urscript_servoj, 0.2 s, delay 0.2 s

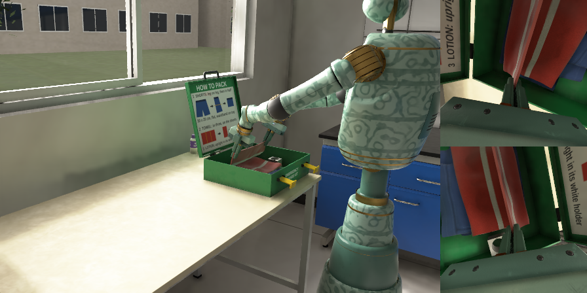R joints 50 23 -62 60 76 -64 -46, 580 -154 139, 32 28 -90, 94 -1 33, 3. L joints 57 13 -74 56 64 -72 -23, 584 115 137, 34 -2 -94, -94 -1 -34, 3. Torso joints 522. Base. Camera -403 1665 684, 55 -79 -27, -82 -57 3
servoj([0.8795, 0.3979, -1.0823, 1.0501, 1.3190, -1.1115, -0.7982]) # right
rq_move(248) # right
servoj([0.9881, 0.2280, -1.2899, 0.9704, 1.1196, -1.2610, -0.4058]) # left
rq_move(248) # left
set_torso([0.522])
set_base([0.000, 0.000, 0.0000])

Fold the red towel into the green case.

servoj([0.8256, 0.4266, -1.0957, 1.1096, 1.3110, -1.1151, -0.7572]) # right
rq_move(255) # right
servoj([0.9557, 0.2596, -1.3375, 1.0327, 1.1356, -1.2661, -0.3627]) # left
rq_move(255) # left
